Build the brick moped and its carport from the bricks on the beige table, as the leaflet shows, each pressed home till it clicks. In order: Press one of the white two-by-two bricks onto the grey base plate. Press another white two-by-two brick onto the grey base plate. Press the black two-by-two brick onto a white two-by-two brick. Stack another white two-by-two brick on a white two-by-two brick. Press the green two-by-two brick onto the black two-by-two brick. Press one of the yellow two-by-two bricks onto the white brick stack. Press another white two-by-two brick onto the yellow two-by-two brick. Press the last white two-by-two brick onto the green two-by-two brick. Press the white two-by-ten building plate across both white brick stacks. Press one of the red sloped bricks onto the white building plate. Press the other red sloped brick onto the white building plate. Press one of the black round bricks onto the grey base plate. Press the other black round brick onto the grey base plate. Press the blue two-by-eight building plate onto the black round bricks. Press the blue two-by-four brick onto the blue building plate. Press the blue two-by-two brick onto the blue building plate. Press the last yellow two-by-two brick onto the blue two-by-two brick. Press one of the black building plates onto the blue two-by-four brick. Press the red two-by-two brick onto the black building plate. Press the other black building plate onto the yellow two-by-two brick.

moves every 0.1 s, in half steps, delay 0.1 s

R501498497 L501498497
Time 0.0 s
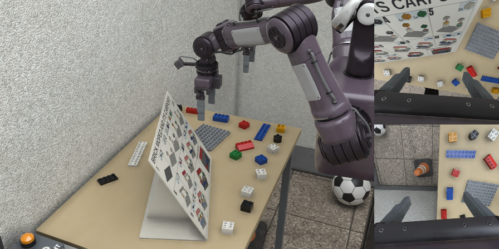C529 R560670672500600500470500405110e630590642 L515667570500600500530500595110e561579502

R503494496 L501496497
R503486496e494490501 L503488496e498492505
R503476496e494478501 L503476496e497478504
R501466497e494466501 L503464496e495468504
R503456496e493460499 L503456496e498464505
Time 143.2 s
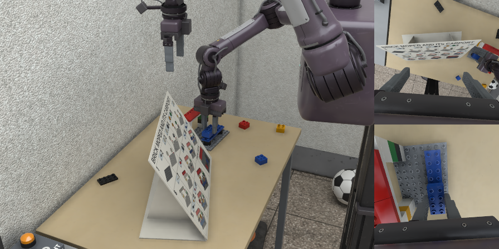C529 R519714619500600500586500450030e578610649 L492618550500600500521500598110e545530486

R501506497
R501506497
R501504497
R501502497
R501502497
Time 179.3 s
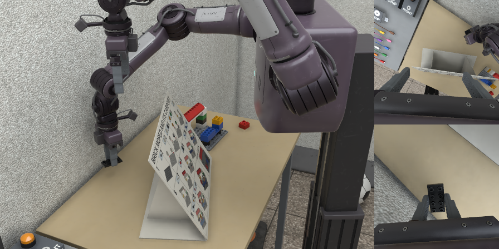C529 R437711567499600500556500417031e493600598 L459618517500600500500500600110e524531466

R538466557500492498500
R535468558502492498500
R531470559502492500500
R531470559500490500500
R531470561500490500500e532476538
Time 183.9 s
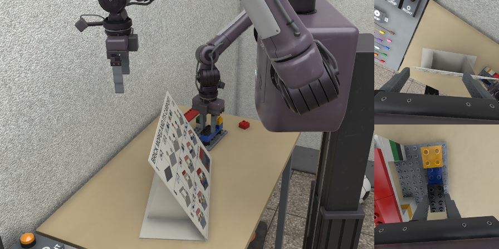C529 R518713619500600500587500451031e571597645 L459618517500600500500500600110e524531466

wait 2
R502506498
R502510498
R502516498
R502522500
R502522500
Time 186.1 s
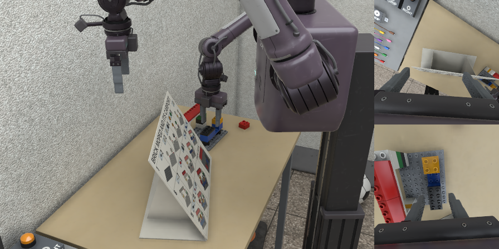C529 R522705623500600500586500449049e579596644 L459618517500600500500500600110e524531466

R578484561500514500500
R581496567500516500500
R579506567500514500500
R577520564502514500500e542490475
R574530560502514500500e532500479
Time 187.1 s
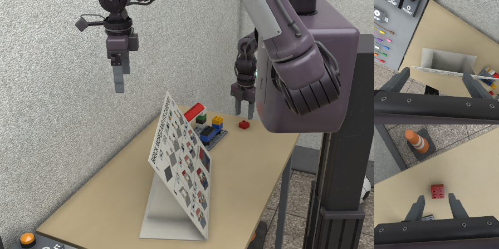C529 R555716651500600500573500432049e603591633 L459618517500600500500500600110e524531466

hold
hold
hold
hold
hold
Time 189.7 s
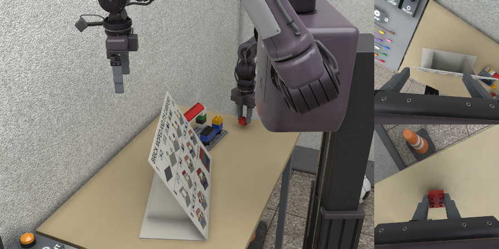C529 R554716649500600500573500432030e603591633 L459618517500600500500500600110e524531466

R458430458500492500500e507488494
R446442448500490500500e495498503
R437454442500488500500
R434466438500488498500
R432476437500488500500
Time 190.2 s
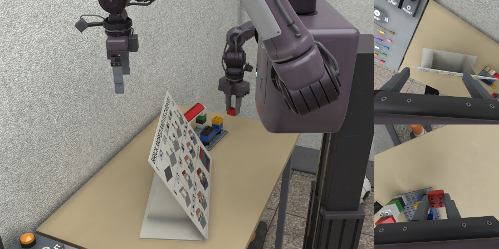C529 R539701635500600501580500439030e600590635 L459618517500600500500500600110e524531466

R429484435498486500500
R429492435498486500500
R434504436500488500500
R443518444500490500500
R456530456500492502500
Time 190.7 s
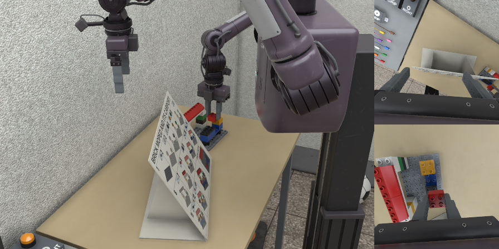C529 R520701619501600500586500449030e578594644 L459618517500600500500500600110e524531466

R477530476500494502500
R494524491
R504514497
hold
hold
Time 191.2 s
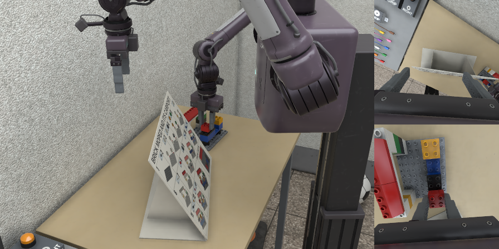C529 R517707616500600500587500452030e571596645 L459618517500600500500500600110e524531466

hold
R500498498
hold
R500498498
hold
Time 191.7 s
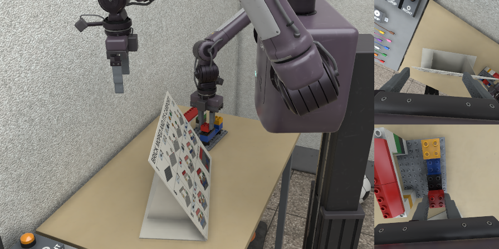C529 R516707616500600500587500452030e571596645 L459618517500600500500500600110e524531466

hold
hold
R500502498
R500506498
R502508498500502500500
R502506498
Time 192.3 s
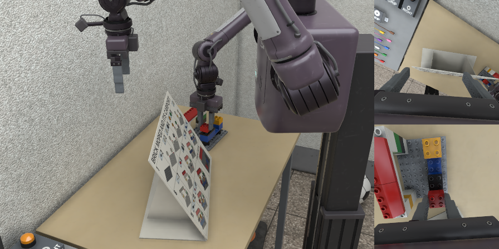C529 R516708616500600500587500451030e570596645 L459618517500600500500500600110e524531466

hold
R502500500
R502502500
hold
hold
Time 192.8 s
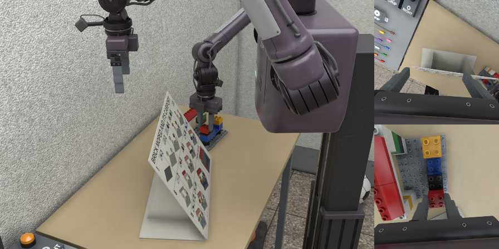C529 R516709616500600500587500451030e569596645 L459618517500600500500500600110e524531466

hold
R504498499
R504494499
R502496498
R502500498
R502502498
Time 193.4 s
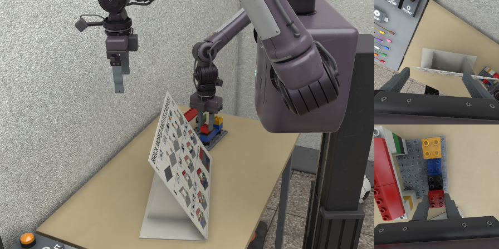C529 R516709616500600500587500451030e569596645 L459618517500600500500500600110e524531466

R502502498
hold
hold
R502502498
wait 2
R502504498
R502510498
R502514498
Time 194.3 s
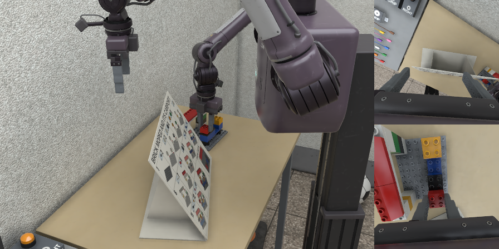C529 R516709616500600500587500451030e568596645 L459618517500600500500500600110e524531466

R502516498
R502514498
hold
hold
R502508498
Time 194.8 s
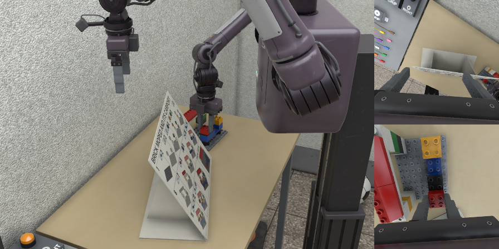C529 R516710616500600500587500451030e568596645 L460618517500600500500500600110e524531466

R504500497500500500518
hold
hold
hold
hold
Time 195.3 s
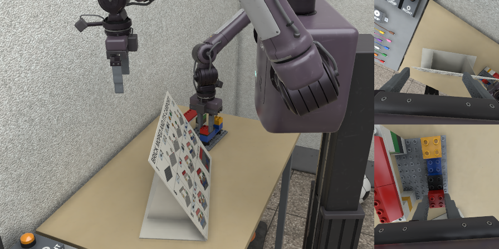C529 R516710616500600500587500451034e568596645 L459618517500600500500500600110e524531466

R502498498
R502494500
R502476500
R500454500500502500500
R490434512500510500500e532500495
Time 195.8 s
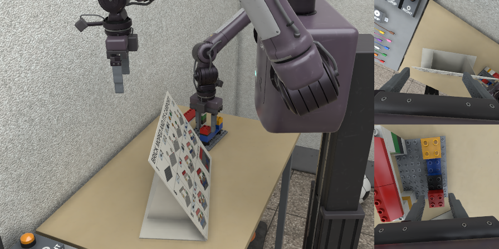C529 R516707616500600500587500451048e571595645 L459618517500600500500500600110e524531466

R481424528500522500500e527502494
R465436550500538500500e508504498
R453456567500552500500
R446478577500558500500
R445494579500558500500
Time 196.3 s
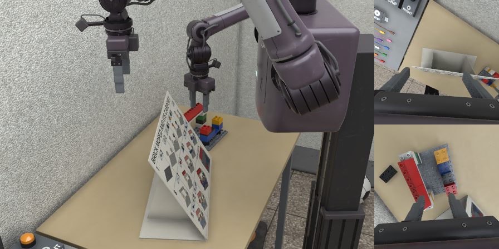C529 R507691629500600500566500425048e573596645 L459618517500600500500500600110e524531466

R446508577500558500500
R448520576502560500500
R450534574502556500500
R453548569500552500500
R459562560500546502500
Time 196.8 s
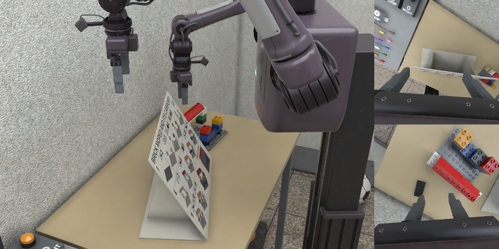C529 R492697650500600500517499401048e557597645 L459618517500600500500500600110e524531466

R465572550502538502500
R477574535502528502500e426518487
R488570521502516502500
R496550509500506502500
R504534499500502500500
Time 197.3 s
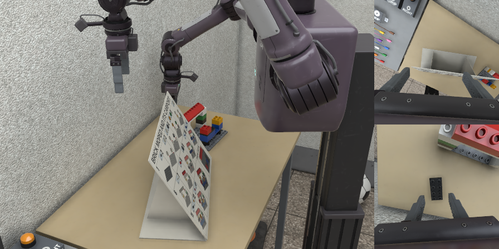C529 R484717661500600500489500401048e541602642 L459618517500600500500500600110e524531465

R504516497
hold
hold
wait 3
R504496499
hold
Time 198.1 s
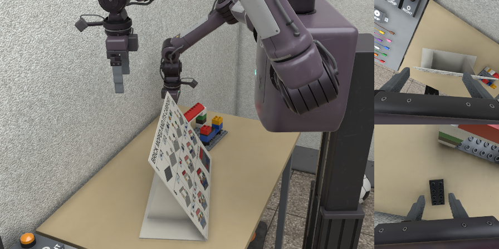C529 R484720661500600500488500401048e540603642 L459618517500600500500500600110e524531466

hold
hold
R505512495
R507526492
R507528492
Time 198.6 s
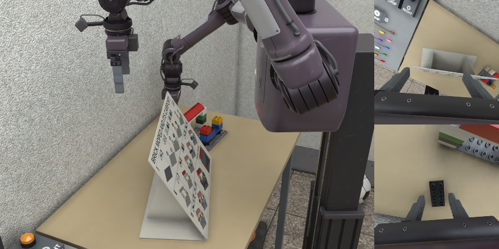C529 R485723661500600500489500401048e539604641 L459618517500600500500500600110e524531466

R503520495
R502510498
hold
hold
R504496497500502500460
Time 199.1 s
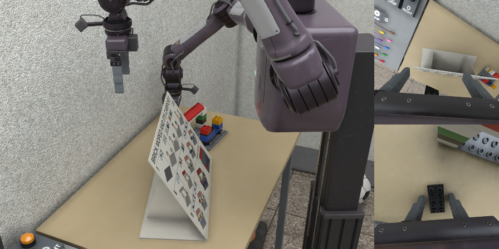C529 R485726661500600500488500401048e538605640 L459618517500600500500500600110e524531466

R504496497500502500460
R502498498500500500460
hold
hold
R504498497500500502461
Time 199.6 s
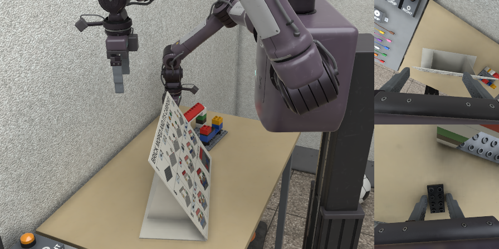C529 R485726661500600500488500401032e537605640 L459618517500600500500500600110e524531466

hold
hold
R502494500
R502476500
R504454497
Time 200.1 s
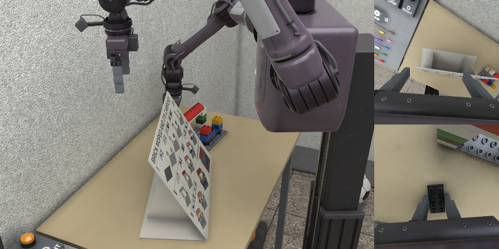C529 R485724661500600500488500401031e539604641 L459618517500600500500500600110e524531466

R509430494500502500500
R516412490500504498500
R527408484500506498500
R540412477500508500500
R553420469500512500500
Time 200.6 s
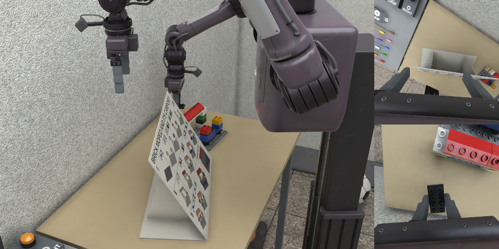C529 R490703658499600500483500401031e555597645 L459618517500600500500500600110e524531466

R562432463500516498500
R573448458500520498500
R580464455500522500500e582502491
R584482452498522500500e581504487
R586500450498522500500e576504482
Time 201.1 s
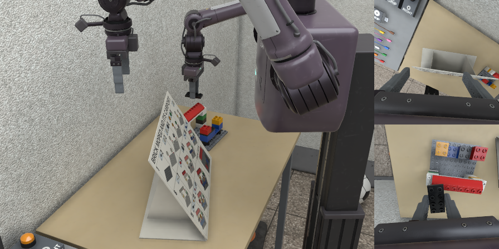C529 R510690647500600500466500406031e580596644 L459618517500600500500500600110e524531466

R582520452500520500500e565500480
R575538456500518498500e550498484
R557552468500514500500e528498488
R536556478500510500500
R520546490
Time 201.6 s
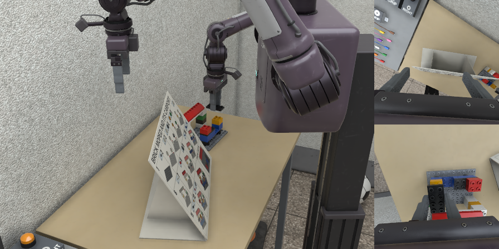C529 R527701637500600500452500412031e592596640 L459618517500600500500500600110e524531466

R507530496
R504514497
R502502498
hold
hold
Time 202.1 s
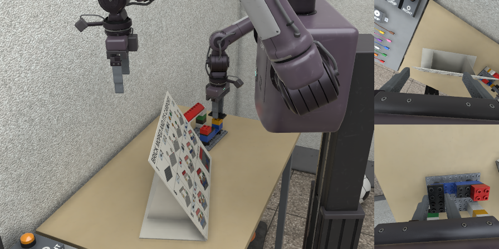C529 R528706636500600500451500413031e590596640 L459618517500600500500500600110e524531466

R502502498500502500500
R502508498
R502508498
R502504498
R504502497
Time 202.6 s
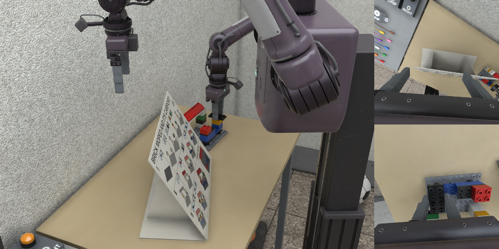C529 R528708636500600500451500413031e589596641 L459618517500600500500500600110e524531466

hold
R502500498
R502500498
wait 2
R502506498
R502510498
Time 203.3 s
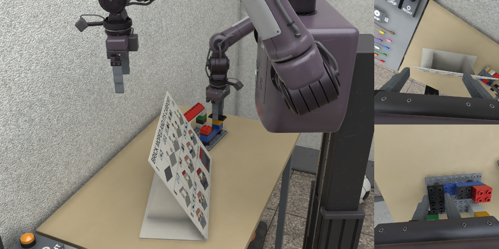C529 R528708636500600500450500413031e589596641 L459618517500600500500500600110e524531466

R502516498
R502518498
R502518498
hold
hold
